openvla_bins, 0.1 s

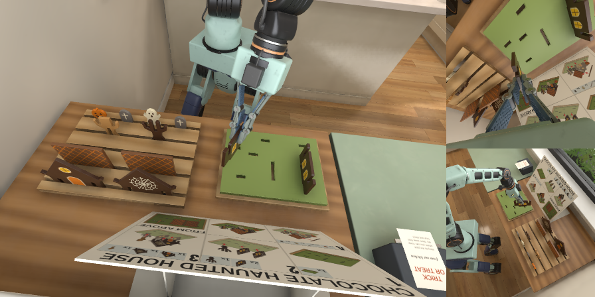R 37 -36 524, -24 78 58, 86 44 -24, 7. Camera 545, 7 -58 -81

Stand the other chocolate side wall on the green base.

146 133 132 129 121 117 0
